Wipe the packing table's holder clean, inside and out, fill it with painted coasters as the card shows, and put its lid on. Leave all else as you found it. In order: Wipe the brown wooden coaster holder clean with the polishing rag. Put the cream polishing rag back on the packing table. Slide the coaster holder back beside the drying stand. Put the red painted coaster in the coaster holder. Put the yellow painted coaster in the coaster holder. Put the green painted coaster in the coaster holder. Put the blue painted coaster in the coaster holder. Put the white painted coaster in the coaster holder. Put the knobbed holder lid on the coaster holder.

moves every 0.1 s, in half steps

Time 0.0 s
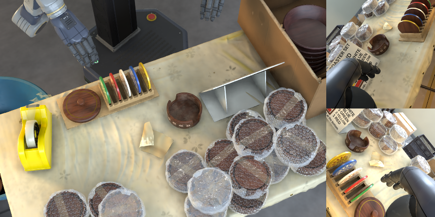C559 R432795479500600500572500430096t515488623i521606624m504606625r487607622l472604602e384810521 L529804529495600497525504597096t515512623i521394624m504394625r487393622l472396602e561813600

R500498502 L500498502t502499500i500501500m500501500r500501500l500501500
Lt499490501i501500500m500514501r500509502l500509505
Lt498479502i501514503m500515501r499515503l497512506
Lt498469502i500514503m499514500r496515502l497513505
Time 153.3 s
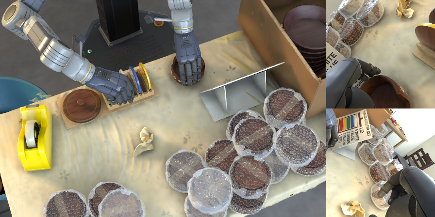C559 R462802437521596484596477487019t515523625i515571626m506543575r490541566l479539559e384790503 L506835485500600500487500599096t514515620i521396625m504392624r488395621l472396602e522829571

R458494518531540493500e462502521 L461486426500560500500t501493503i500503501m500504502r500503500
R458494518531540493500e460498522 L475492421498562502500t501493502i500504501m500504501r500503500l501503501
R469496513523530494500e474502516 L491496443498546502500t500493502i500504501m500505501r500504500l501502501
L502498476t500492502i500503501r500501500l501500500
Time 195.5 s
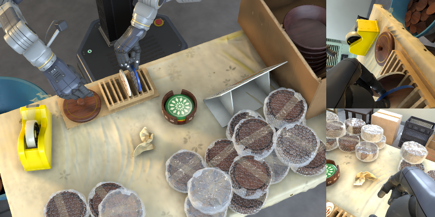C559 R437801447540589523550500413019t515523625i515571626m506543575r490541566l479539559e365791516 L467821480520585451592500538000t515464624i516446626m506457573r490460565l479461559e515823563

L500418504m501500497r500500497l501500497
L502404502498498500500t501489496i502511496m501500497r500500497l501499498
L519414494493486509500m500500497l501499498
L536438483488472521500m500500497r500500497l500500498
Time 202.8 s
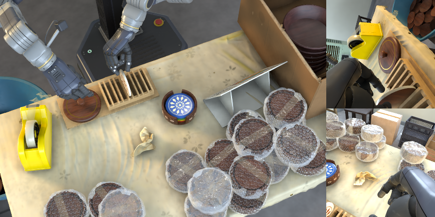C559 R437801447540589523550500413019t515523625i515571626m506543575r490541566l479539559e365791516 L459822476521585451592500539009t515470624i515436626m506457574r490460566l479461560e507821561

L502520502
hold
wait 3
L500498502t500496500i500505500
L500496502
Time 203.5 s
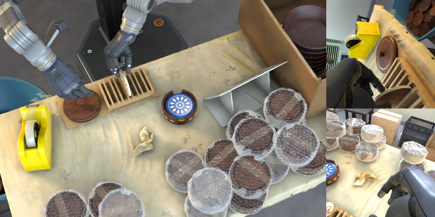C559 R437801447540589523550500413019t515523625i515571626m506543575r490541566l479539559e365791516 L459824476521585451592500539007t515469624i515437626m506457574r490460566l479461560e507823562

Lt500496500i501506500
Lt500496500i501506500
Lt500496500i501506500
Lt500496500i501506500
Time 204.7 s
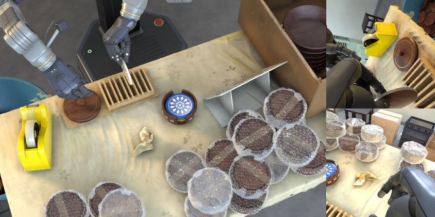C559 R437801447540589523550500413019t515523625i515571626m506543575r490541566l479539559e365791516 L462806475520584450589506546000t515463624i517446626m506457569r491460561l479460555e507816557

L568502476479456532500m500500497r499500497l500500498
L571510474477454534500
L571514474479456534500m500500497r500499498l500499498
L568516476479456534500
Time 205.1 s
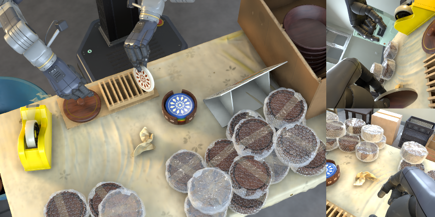C559 R437801447540589523550500413019t515523625i515571626m506543575r490541566l479539559e365791516 L477808469516581443564535568000t515463624i517446626m506456565r490460558l479460552e510826567

L568516476477454534500
L567516476477454532500t502490497m500499499r500499499l500499499
L567516476479454532500
L567516474479456532500
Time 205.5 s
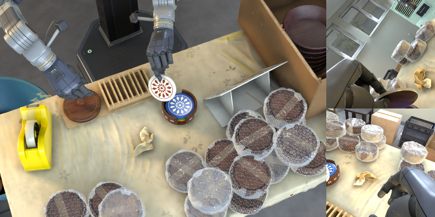C559 R437801447540589523550500413019t515523625i515571626m506543575r490541566l479539559e365791516 L492811463517575437526558577000t515463624i517446626m506456563r490458557l478459551e508833576

L567516474477456534500m500499499r500499499
L562514478479458532500
L537510487488474519500
L510502497495490506500
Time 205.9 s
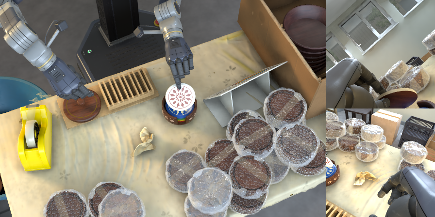C559 R437801447540589523550500413019t515523625i515571626m506543575r490541566l479539559e365791516 L504814458519571432492570571000t515463624i517446626m506455562r490458556l478458551e503835579

L500498502
hold
L502500502
L500512500
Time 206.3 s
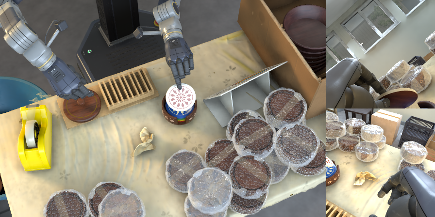C559 R437801447540589523550500413019t515523625i515571626m506543575r490541566l479539559e365791516 L504814457520570432491571570000t515463624i517446626m506455562r490458556l478458551e503835579

L500524500
L500528500
L500524502
hold
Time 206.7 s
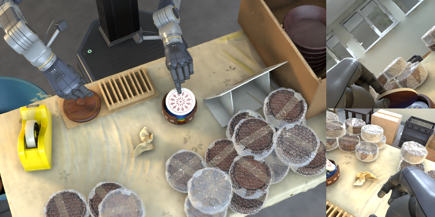C559 R437801447540589523550500413019t515523625i515571626m506543575r490541566l479539559e365791516 L504820457520570432492571570000t515463624i517446626m506455562r490458556l478458551e503836581

L502502504
hold
hold
L499508506502500502500t502492498i501508497
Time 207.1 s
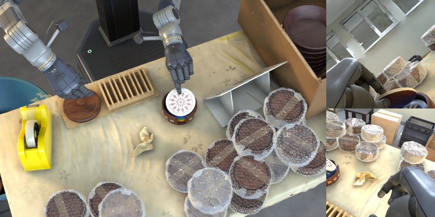C559 R437801447540589523550500413019t515523625i515571626m506543575r490541566l479539559e365791516 L504821457520570432492571570000t515463624i517446626m506455562r490458556l478458551e503836581

L499516510504500502500t501497499i500503499
L501520510508502503500t500501500i500499500
L501522508512504505500t500502500i500498500
L501524506516504505500t500502500i500496500
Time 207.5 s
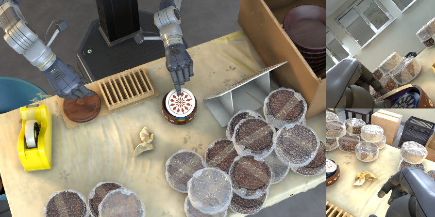C559 R437801447540589523550500413019t515523625i515571626m506543575r490541566l479539559e365791516 L504825459517574436491566574002t515466625i517445626m506455562r490458556l478458551e504837582

R500500504500504502500 L502524504518502506500t500503500i500496500
R493506509500522502500 L500522504518502506500t500507499i499489499m500501505r500500503l500500503
R484514517500542500500 L499518508516502505500t500508499i498489499m500502507r500501504l500501503
R482518522500552500500e468514543 L499510516514502503500i498493500m500501504r500502507l501502506
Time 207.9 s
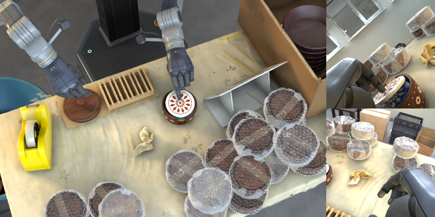C559 R435803448542589516535500406019t515523625i515571626m506543575r490541566l479539559e362793520 L504831460513583445490556582013t515473624i516435625m506456567r490458559l478459553e504836580

R482520522500552500500e472510540 L498506520512502503500t500501500i499499500m500502504r500500504l500501503
R484520521498552500500e479512534 L500506524510500503500t500500501i500502500m500501504r500500503l500500503
R486520519500552500500 L500496524508500501500t500498501r500500502l500500502
R486518521500552500500 L498454518t500497500m500500502r500501503
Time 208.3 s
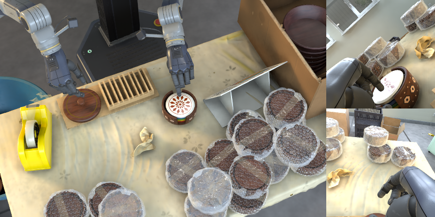C559 R432807452545589498496500400019t515523625i515571626m506543575r490541566l479539559e357796528 L503832465512587452489549586014t515474624i515434625m507458572r490459564l478460558e505836581

R484518521500554500500 L501410514502500500500m500499502
R484520521500554500500 L508396527502498502500l501500501
R486524519500552500500e509510495 L516404546504496502500e491478469
R486534519500550500500e513512491 L526422567506494505500m500499501l500501501
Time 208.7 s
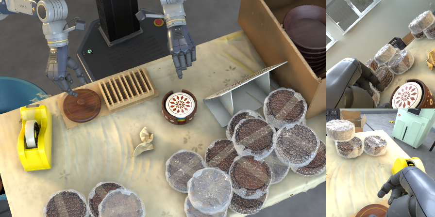C559 R428812455541589481458500409019t515523625i515571626m506543575r490541566l479539559e358799529 L505812471511588454488548587012t515472624i515434625m507457573r490460566l479460559e504832574

R488548517500546500500e517524494 L532436583507494507500
R495562512500528500500e516534505 L538446590509492507500
R497566506500512502500e508534519 L536452586509492507500
R498544504 L523472554
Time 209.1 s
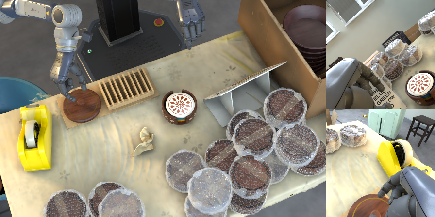C559 R426825457536589471438500421019t515523625i515571626m506543575r490541566l479539559e360805531 L512800489509591459481542589012t515472624i515434625m507456574r490460566l478461560e504831572

L508490521
hold
L502500502
R502500502 L502500502
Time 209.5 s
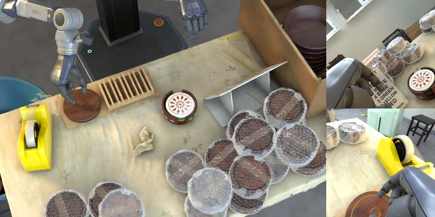C559 R426827457535589472438500422019t515523625i515571626m506543575r490541566l479539559e361806532 L513799491509591460480541589012t515472624i515434625m507456574r490460566l478461560e504830572

R502512502
R500526504
R500530504
R500528504
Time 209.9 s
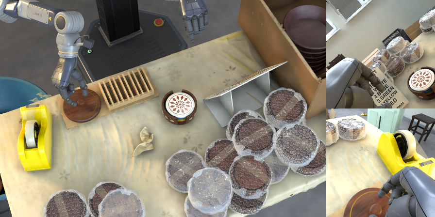C559 R426832457535589472438499422019t515523625i515571626m506543575r490541566l479539559e361809534 L513799491509591460480541589012t515472624i515434625m507456574r490460566l478461560e504830572

R502526502
R502524502e499506508
R500514502
hold
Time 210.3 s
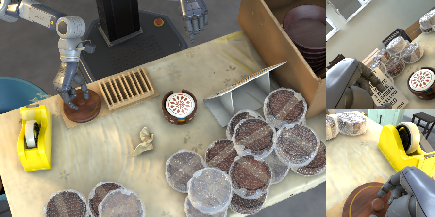C559 R426837457535589472438499422019t515523625i515571626m506543575r490541566l479539559e361811536 L513799491509591460480541589012t515472624i515434625m507456574r490460566l478461560e504830572

hold
hold
R502496502t500506500i500494500
hold
Rt500505500i500493500
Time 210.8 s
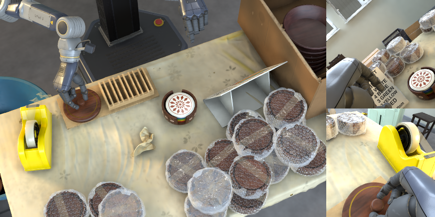C559 R426837457535589472438500421012t515527625i515566626m506543575r490541566l479539559e361810536 L513799491509591460480541589012t515472624i515434625m507456574r490460566l478461560e504830572

Rt500505500i500493500
Rt500505500i501493500
Rt500504499i501495498m500500499
Rt500509497i501490496m500500497r500500498l500500498
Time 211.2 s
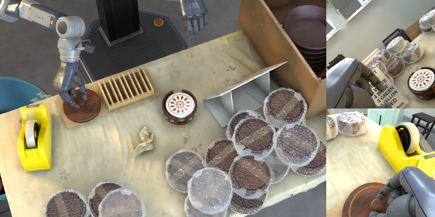C559 R426836457535589472438499422010t515528625i516563626m506544574r490541566l479539559e361810536 L513799491509591460480541589012t515472624i515434625m507456574r490460566l478461560e504830572

Rt501515495i502485494r500500497
Rm500500497l501500497
R500494502t501516496m500500497r500500497
R500482502i502486496m500500497r500500497l501501498
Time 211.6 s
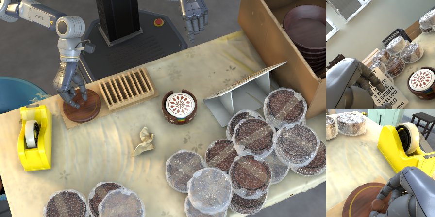C559 R426836457535589472438500422009t515529624i515562625m506544570r490541562l479539556e361810536 L513799491509591460480541589012t515472624i515434625m507456574r490460566l478461560e504830572

R502466502m500500497r500500497l501501498
R502444504
R510426503500496500500t502514495m500500497r500500497l500500498e497464466
R538436500500480500500e502460458
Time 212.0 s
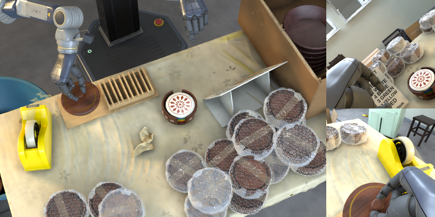C559 R427823457536589473440499420009t515530624i515563626m506544567r490540559l479540553e361806531 L513799491509591460480541589012t515472624i515434625m507456574r490460566l478461560e504830572

R569456494500464500500m500500497r500501497l500500498e510468457
R589478492500452500500e520480460
R599494493500448500500t502514496m500500497r499501499l500501499e526488460
R603500494500446498500e530490461
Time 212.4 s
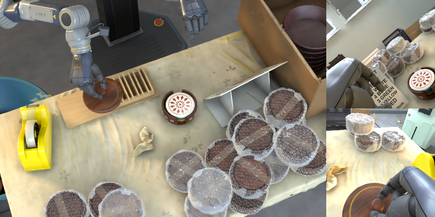C559 R447820456543589488472500404009t515530624i515563626m506544564r490541557l479541552e365800522 L513799491509591460480541589012t515472624i515434625m507456574r490460566l478461560e504830572

R605502494500446498500m500501498r499501499l500501499e536488457
R605502492498446500500e540486456
R605502492498444500500e549486452
R605502492500444498500e553484453
